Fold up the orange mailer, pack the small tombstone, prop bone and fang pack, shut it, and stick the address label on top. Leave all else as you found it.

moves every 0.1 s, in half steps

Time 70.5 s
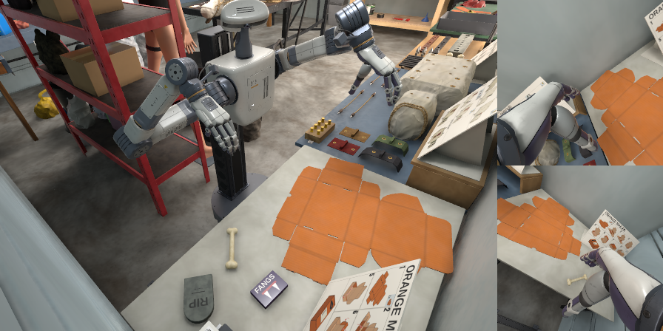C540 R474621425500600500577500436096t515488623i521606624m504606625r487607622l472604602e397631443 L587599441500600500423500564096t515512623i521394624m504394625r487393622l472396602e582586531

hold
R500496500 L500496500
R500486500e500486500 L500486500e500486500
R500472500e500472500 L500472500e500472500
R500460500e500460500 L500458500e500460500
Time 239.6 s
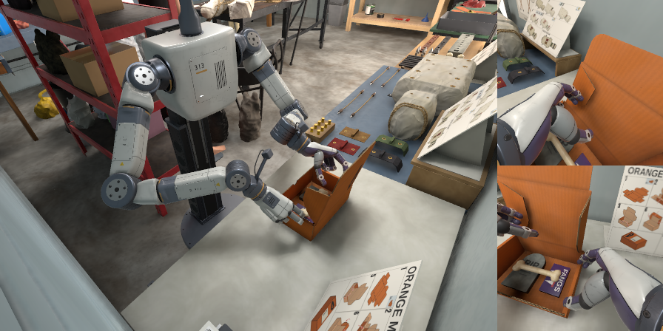C540 R524671396534586538570504429075t519501625i525591626m506591625r490541563l479539557e408637388 L562655414526564428406500466062t515492624i524416625m506414625r490460567l478461560e542655515

Rt496506500i498498500m500499500r500500499
Rr500500498l500500499
Rl500501498 Li500499500
Rt496504500
Ri499498500m500501500 Li500498499
Rt496503500i499499500l501500501
Rr500500501l501499501 Li500498500
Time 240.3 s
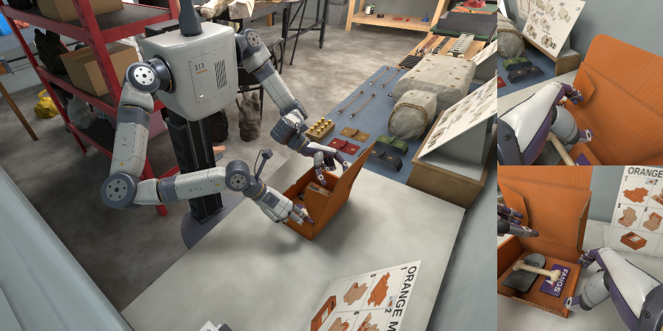C540 R524671396534586538570503429075t520501624i525592625m506590625r490541562l478540556e408637388 L562655414526564428406500466062t515492624i524415625m506414625r490460567l478461560e542655515

Rt496502500l501499502
Rr500500502
Rl500500501 Li499498500
Rl500500501
Rr500500501
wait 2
Rm500501500 L505504495i501498500
Ri498500500 L507506494
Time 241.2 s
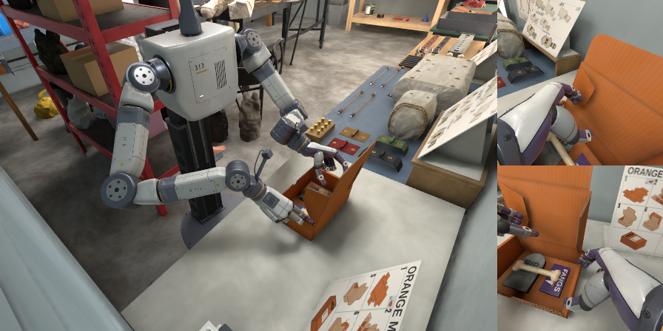C540 R524671396534586537570503429076t520501624i525592625m506591625r490541565l479539558e408637388 L562655414526564428406500466063t515492624i523414626m506414625r490460567l478461560e542655515

hold
hold
hold
L496504527500516502500e520498547
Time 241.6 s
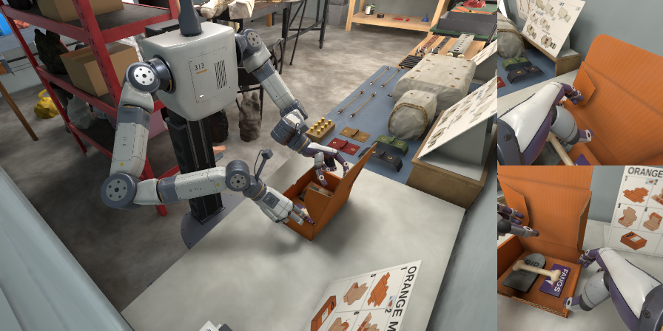C540 R524671396534586538570503429076t520501624i525592625m506592625r490541565l479539558e408637388 L562656414526564428406500467063t515492624i524414626m506414625r490460567l478461560e542655515

L490504557500532502500i500498499e536494595
L497502572500542500500e548482623
L508500566500544500500e549468625
L518500558500544500500i501500500e550452622
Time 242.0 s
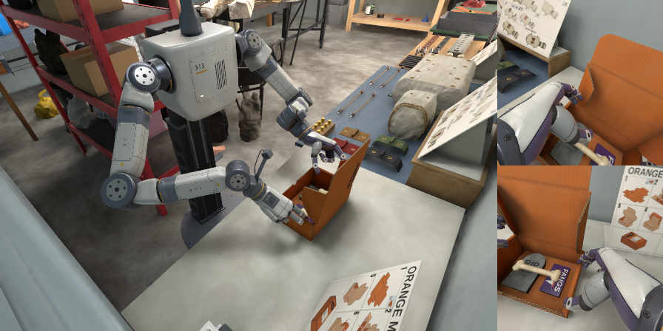C540 R524671396534586537570503429076t519501624i525592625m506592625r490541565l479539558e408637388 L560656426508564424401500490063t515492624i524413625m506414625r490460567l478461560e550652536

L526500554502544500500i500501500e548436621
L536502554502542500500i500501501e547422617
L544500552500542500500t500499500i500502501
L546498546504538497500
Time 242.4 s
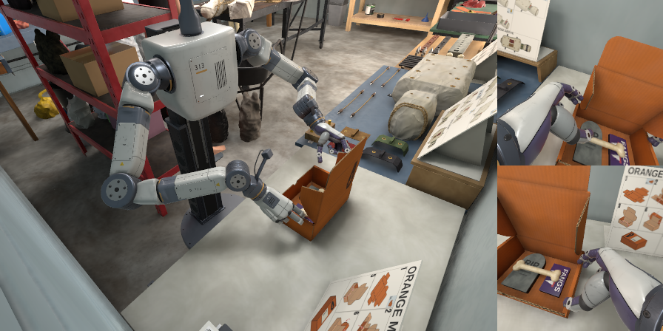C540 R524671396534586538570503429076t519501624i525592625m506592625r490541565l479539558e408637388 L566655438483565426403501523062t515492624i524414626m506414625r490460567l478461560e559637559

L544486536506534491500t500498500i500501500
L530468518510524480500t500494500i499502500m500503500r500500499l500500499
L515452505514516470500t500498500i500502500
L505442497517512466500t500495500i500503500
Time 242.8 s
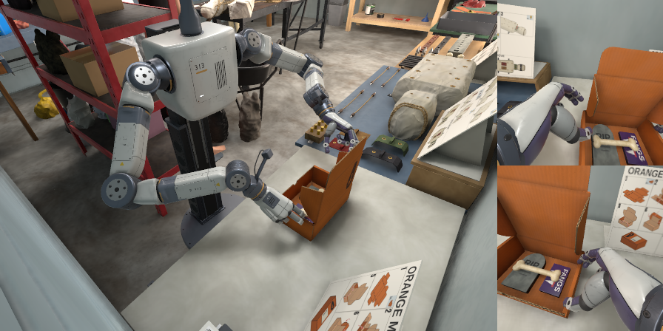C540 R524671396534586538570503429076t519501624i525592625m506592625r490541565l479539558e408637388 L571648442483573434408513538056t515488624i524417626m506417625r490460566l478461559e564624566

L505442495517512464500t500499500m500502500l501500500
L507442494517512464500t500496500m500502500
L505444495517510464500t500501500m500501500
L505444495517510464500t500496500i500503500m500502500e521472475
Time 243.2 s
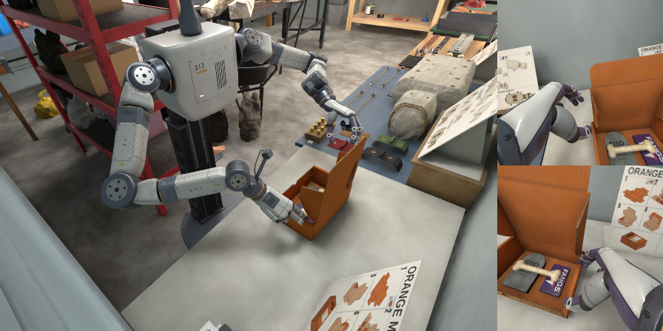C540 R524671396534586537570503429076t519501624i525592625m506592625r490541565l479539558e408637388 L572637442499583444417530547052t515486624i524418626m506419625r490460566l479461559e568620562

L502444491517510464500t500501500i500501500m500501500
L493444467513504463500t500496500i500502500m500503500
L477448437507498464500t500501500m500501500
L466450417504496462500t500495500i500503500m500502500
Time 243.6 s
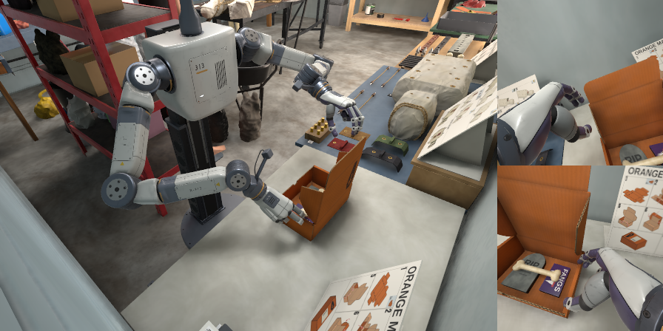C540 R524671396534586537570503429076t519501624i525592625m506592625r490541565l479539558e408637388 L570625435519585450428546552048t515484624i524421626m506421625r490460566l479461559e572619549

L466450417502494463500t500499500i500503500m500502500
L466448417502494461500t500495500m500503500e500500371
L470454423502494463500t500499500i500503500m500503500
L481468428501496467500t500495499i500503499m500503499
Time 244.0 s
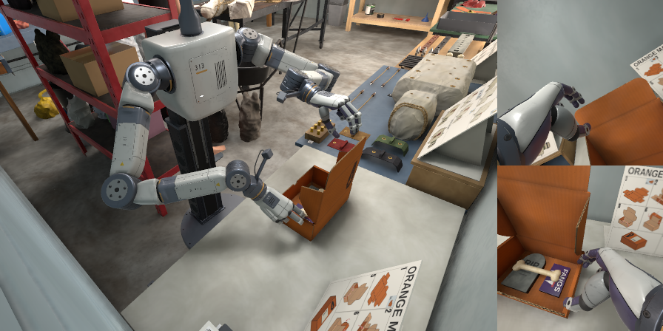C540 R524671396534586537570503429076t519501624i525592625m506592625r490541565l479539558e408637388 L564615419543578454441563550041t515480624i524424626m506424625r490460566l479461559e572620524

L493490438501496475500t500498500i500504500m500504500
L509514453499498484500t500494499i500504499m500503499
L519530465496500491500t500498500i500503500m500503500
L527542472495500495500t500496500
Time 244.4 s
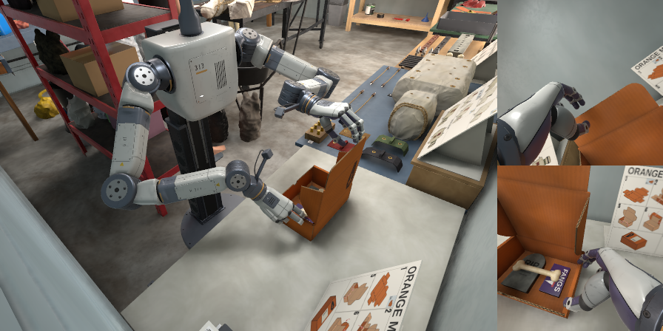C540 R524671396534586538570503429076t520501624i525592625m506592625r490541565l479539558e408637388 L566617410551572453447569549032t515476624i524429625m506428625r490460566l479461559e570621515

L528542476495500497500t501489498i499505499m500506499r500500497l500500498
L519530482t500498501i500504501m500504501r500500501l500500501
L509514492t500499501i500503501m500504501r500500501l500500501e503498505
Lt499501502i500503501m500503501
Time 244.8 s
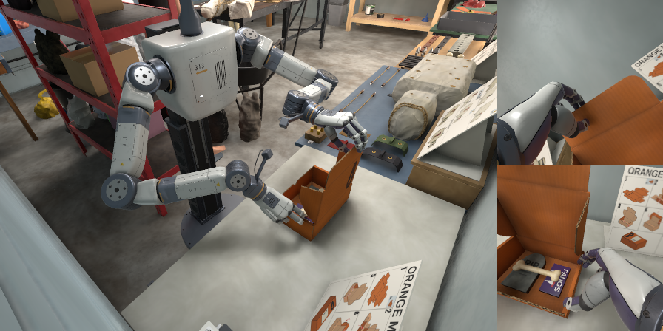C540 R524671396534586538570503429076t520501624i525592625m506592625r490541565l479539558e408637388 L569622408552571452448571548024t515472624i524433626m506433626r490460566l479461560e569623515

L500502500t500497499i500502499m500502499
L500504500t501487496i499507498m500507497r500499498l500500498
Lt500495500i500505500m500505500r500499500l501500500
L502504500t499500501i501503501m500503501r500500501l500500501
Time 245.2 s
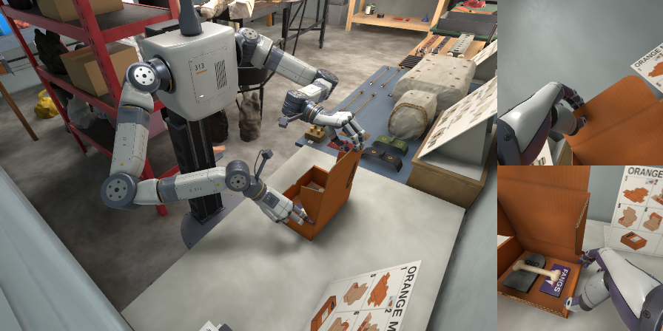C540 R524671396534586538570503429076t520501624i525592625m506592625r490541565l479539558e408637388 L568622408552571452448571548010t516464623i523438625m506439625r490459565l479461559e569623515

L502506500t499502502i501502501m500502502l500500501
Lt500498501i500505500m500504501
L502506500t500496500i500506500m500505500
Lt500501500i500501500m500506500
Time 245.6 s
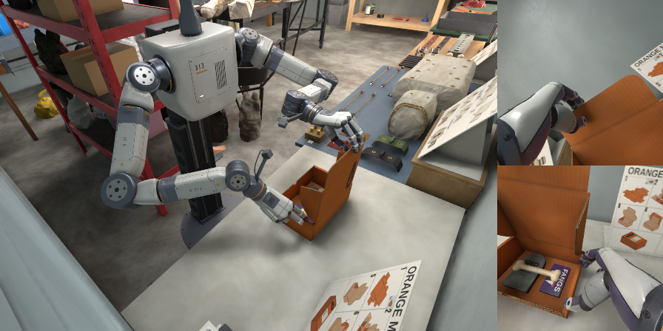C540 R524671396534586538570503429076t520501624i525592625m506592625r490541565l479539558e408637388 L568622409552571452448571548008t515465625i524440627m506443626r490460566l479461560e569623516

L500508500500500498500m500506499
L493518508489500488500t501492498i499507498m500503498r500500499
L485532515479500478500t502480493i498512496m500506495r500500497l500500498
L483548518474500473500t503472489i497517494m499511493l501500497
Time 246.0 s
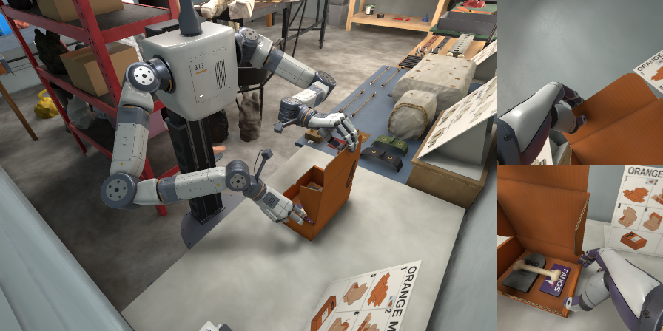C540 R524671396534586538570503429076t520501624i525592625m506592625r490541565l479539558e408637388 L565624411559560446456580540003t515461623i525440626m506444625r490460565l478461558e568627518

L486564513473500471500t503474489i496519493m499513493r500500497e479546529
L496580503473500471500t503479490i495520492m499514492r500500497l501499497e476544521
L507584494473500471500t502483492i496516494m499516492r500500497e474542512
L515588485478500474500m499517491r500500497l500500498e473540499
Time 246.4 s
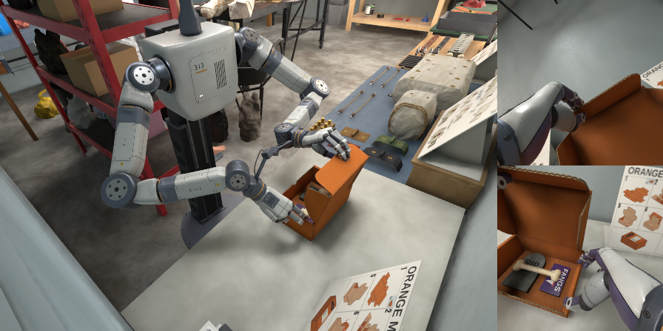C540 R524671396534586538570503429076t520501624i525592625m506592625r490541565l479539558e408637388 L564635412569535437474594524000t515458623i523445625m504445624r490460561l479460555e564635522

L521580481481500479500i498514494m500515492r500500497l500500498e475532489
L517556484489500488500t504478490i497512495m503513493l500500498
L509536492t503477489i497511495m503514493r500499497l500499498
Lt502478489i497514494m500514493l500499498
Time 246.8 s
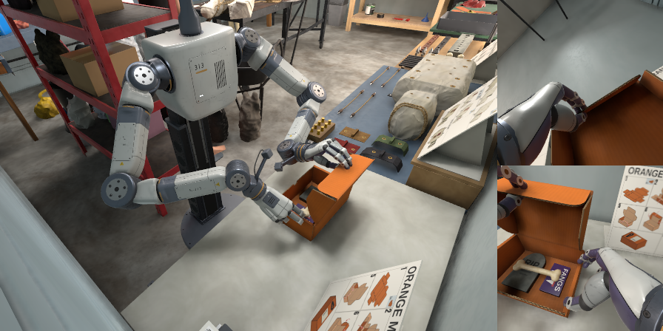C540 R524671396534586538570503429075t520502624i525593625m506592625r490541565l479539558e408637388 L567640410572523434483597515000t516457623i524443626m507442625r490459558l479460552e561639521

hold
Lr499499499l500499499
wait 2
L503520495t501489496i497508498m498508497
L501516496t499500500i500501500m500501500r501500500
L502512498t500502500i500498500m500498500
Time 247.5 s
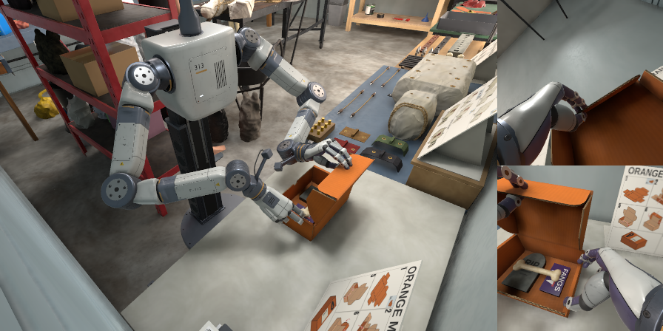C540 R524671396534586538570503429075t520502624i525593625m506592625r490541565l479539558e408637388 L566641410572524434482597516001t516457623i525441626m507440626r490458556l478458551e561639521

L500506498t500505500i500497499m501497499
L493492504512502510500t500513501i501490500m500491499r500501502l500501502
L486476509518502519500t499525502i501480499m500482499r500503503l500501503
L481466514523502524500t499528501i498475497m500473498r499501506l500501503
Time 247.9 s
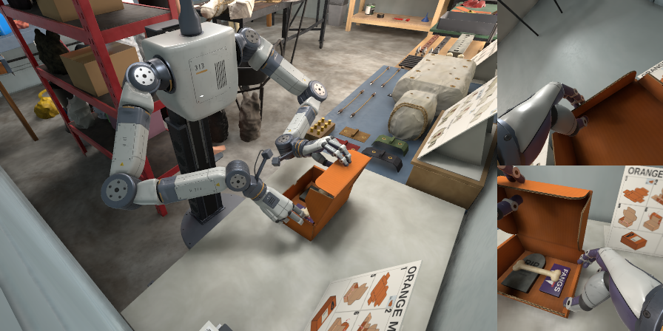C540 R524671396534586538570503429076t520501624i525592625m506592625r490541565l479539558e408637388 L564639412569533436476594522026t516470624i526429626m508429625r491460558l478459553e562638523

L479466517524500526500t499521500i497480497m498478498l501502504
L481466514524500526500t500511500i498493500m498492500r500500504e516478499
L482464512524502528500t500505500i499501501m499502501r500500504l501501503e517474492
L487464505524502528500i500504501m500505501e515472485
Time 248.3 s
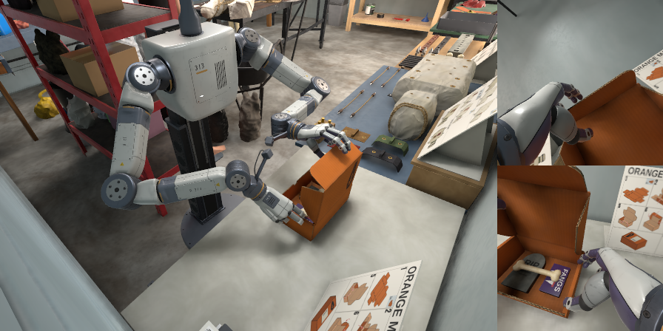C540 R524671396534586538570503429076t520501624i525592625m506592625r490541565l479539558e408637388 L560632415561554442460584537064t515491624i524412625m506411625r490461564l479461557e565634523

L492466500525504530500l500500502e514470479
L496468493525504532500
L500468490525504532500l500500501
L500468488525502534500
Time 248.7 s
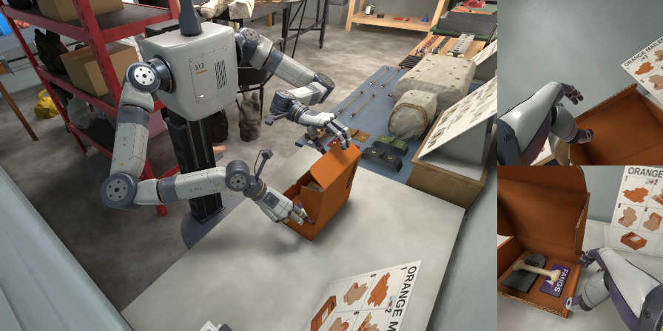C540 R524671396534586537570503429076t520501624i525592625m506592625r490541565l479539558e408637388 L558627416548572450447569549063t515492624i524414625m506414625r490460566l479461559e567628518

L503470485525502534500
L508476478525504534500
L517484472525504532500
L527492462525502534500e501464457
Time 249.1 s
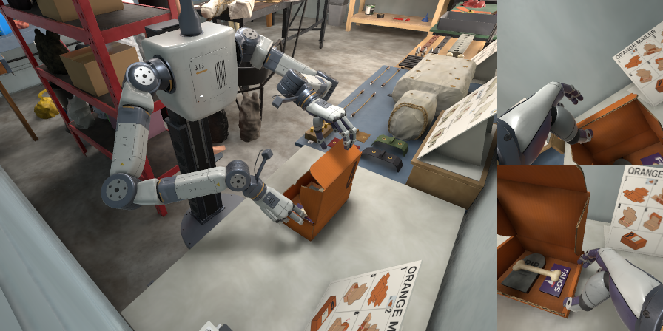C540 R524671396534586537570503429076t520501624i525592625m506592625r490541565l479539558e408637388 L558621412526590465434543561063t515492624i524414625m506414625r490460566l479461559e568622510

L536498456525502534500
L539504451525502534500
L537508451523502532500
L530518457523500532500
